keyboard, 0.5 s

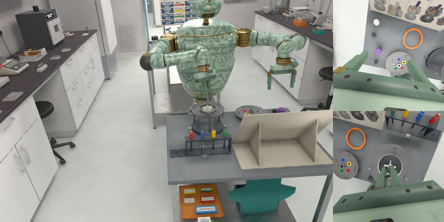R 185 600 1234, 14 96 -26, -88 0 -48, 11. L 570 582 1231, 1 99 -12, -100 1 -4, 110. Base. Camera 821, -3 49 87, 100 7 0

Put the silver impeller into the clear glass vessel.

R> a1 f62 s1 x11
